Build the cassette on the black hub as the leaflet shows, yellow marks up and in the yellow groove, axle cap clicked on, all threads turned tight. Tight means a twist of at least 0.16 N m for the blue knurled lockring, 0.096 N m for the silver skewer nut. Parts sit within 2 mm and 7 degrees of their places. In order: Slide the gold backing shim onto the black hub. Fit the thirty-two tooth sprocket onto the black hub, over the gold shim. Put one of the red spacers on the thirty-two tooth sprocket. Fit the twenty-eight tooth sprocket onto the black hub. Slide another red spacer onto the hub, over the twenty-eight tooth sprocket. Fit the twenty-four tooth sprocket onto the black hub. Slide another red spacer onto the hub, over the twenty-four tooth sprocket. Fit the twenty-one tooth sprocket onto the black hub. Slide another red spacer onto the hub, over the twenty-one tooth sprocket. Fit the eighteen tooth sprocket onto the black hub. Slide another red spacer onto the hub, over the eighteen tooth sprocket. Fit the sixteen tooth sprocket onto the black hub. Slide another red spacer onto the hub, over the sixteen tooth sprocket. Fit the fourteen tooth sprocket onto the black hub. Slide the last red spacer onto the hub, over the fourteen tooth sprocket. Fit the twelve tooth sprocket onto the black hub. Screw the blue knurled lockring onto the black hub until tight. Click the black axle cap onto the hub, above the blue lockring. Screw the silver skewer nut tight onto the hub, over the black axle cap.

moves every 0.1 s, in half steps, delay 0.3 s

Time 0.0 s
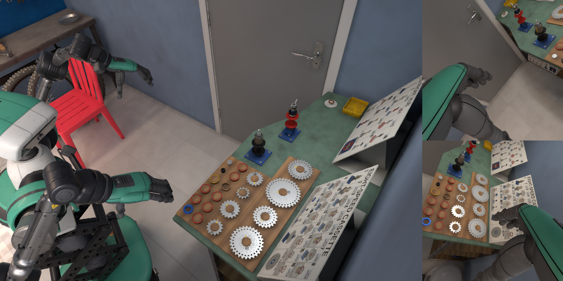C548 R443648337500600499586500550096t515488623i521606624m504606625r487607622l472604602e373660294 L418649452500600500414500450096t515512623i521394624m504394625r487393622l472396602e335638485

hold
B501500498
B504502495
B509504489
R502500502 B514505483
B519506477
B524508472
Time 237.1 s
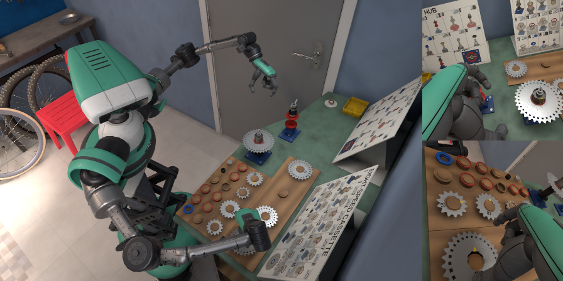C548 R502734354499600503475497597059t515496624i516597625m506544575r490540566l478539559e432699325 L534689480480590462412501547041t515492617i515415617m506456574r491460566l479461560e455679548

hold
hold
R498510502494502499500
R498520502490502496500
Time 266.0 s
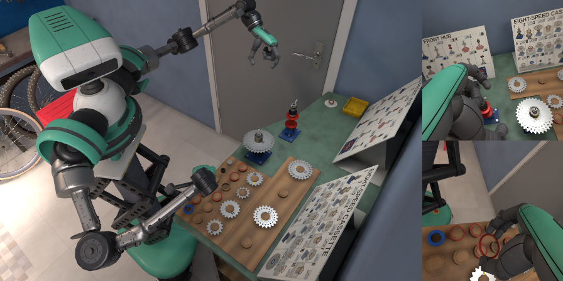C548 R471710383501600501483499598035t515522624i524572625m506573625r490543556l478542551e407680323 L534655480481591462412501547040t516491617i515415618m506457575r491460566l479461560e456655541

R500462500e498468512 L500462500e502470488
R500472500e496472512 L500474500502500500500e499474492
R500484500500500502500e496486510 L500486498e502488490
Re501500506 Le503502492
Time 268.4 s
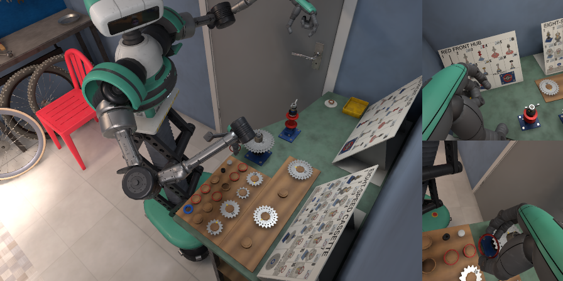C548 R502698418500600501490499600035t516522624i524572625m506573625r490543556l478542551e433670365 L574644509478591464416501554040t516491617i515415618m506457575r491460566l479461560e500646571

hold
hold
hold
hold
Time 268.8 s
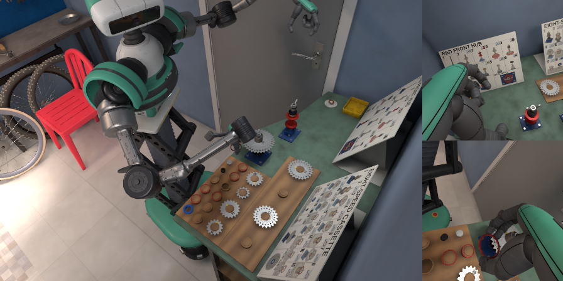C548 R502698418500600501491499600035t515522624i524572625m506573625r490543556l478542551e433670366 L574643508478591464416501555040t516491617i515415618m506457575r491460566l479461560e502646572

hold
hold
hold
R503494505
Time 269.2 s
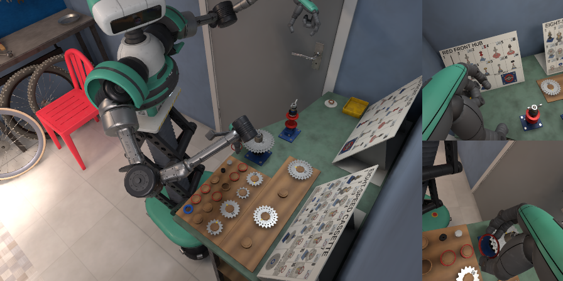C548 R503698418500600501491499600035t515522624i524572625m506573625r490543556l478542551e433670366 L574643509478591464416501554040t516491617i515415618m506457575r491460566l479461560e502646572

R508490512
R520496526
R534504540500502500500
R551510561
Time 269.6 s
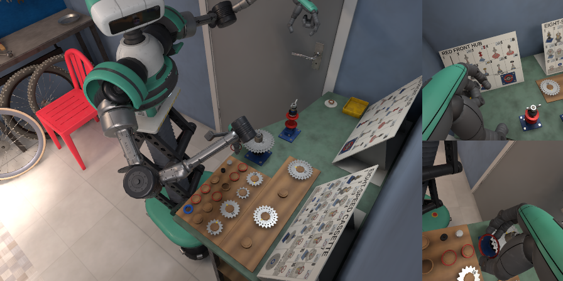C548 R502697418500600502491499600035t515522624i524572625m506573625r490543556l478542551e434670366 L574643508478591464416501554040t516491617i515415618m506457575r491460566l479461560e502646572

R562512575500502500500
R567516582500502500500
R564516580500504500500
R552522565500504500500
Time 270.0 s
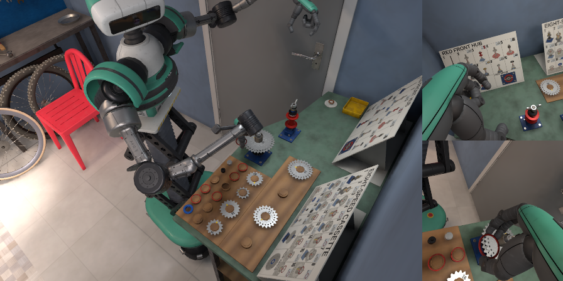C548 R509698426500600502492498600035t515522624i524572625m506573625r490543556l478542551e442672371 L574643508478591465416501554040t516491617i515415618m506457575r491460566l479461560e502646572

R538528549
R525540531500502498500
R515546519500502498500
R505546507
